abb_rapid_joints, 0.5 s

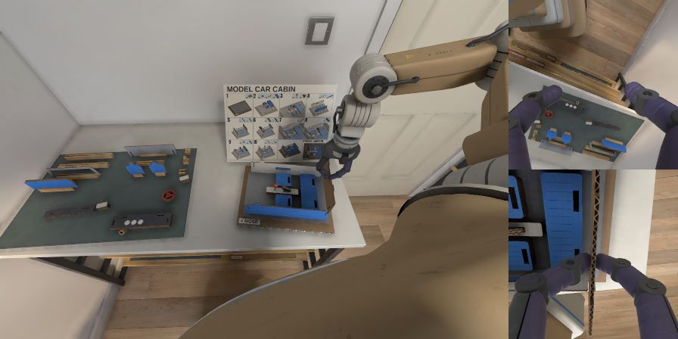R joints 111 71 -128 122 -73 -4 -95, 273 -433 152, -2 -3 -100, -60 -80 4, 0, tips 0 -8 146, 0 7 146. L joints 10 143 48 129 -76 74 69, 179 296 503, 0 1 -100, 4 100 1, 60, tips 0 39 146, 0 -38 146. Torso joints 587. Base. Head -31 52. Camera 79 -41 650, 53 -32 -78, -52 -85 0
T_ROB_R: MoveAbsJ [111.2,70.9,-128.2,121.7,-72.9,-4.4,-94.8], vmax, fine, tool0;
T_ROB_R: g_MoveTo 0.0;
T_ROB_R: Set_thumb [0.0,-8.5,146.1];
T_ROB_R: Set_index [0.0,7.5,146.5];
T_ROB_L: MoveAbsJ [10.0,143.0,48.4,129.4,-76.1,73.5,68.7], vmax, fine, tool0;
T_ROB_L: g_MoveTo 59.7;
T_ROB_L: Set_thumb [0.0,38.6,145.8];
T_ROB_L: Set_index [0.0,-37.8,146.4];
Set_torso [587.0];
Set_base [0.0,0.0,0.0];
Set_head [-31.5,51.5];

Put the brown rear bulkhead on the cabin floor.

T_ROB_R: MoveAbsJ [108.6,70.4,-128.7,120.5,-70.4,-6.1,-95.6], vmax, fine, tool0;
T_ROB_R: Set_thumb [0.0,-2.5,143.1];
T_ROB_R: Set_index [0.0,-2.8,141.8];
T_ROB_L: g_MoveTo 60.2;
T_ROB_L: Set_thumb [0.0,38.8,145.9];
T_ROB_L: Set_index [0.0,-38.1,146.4];
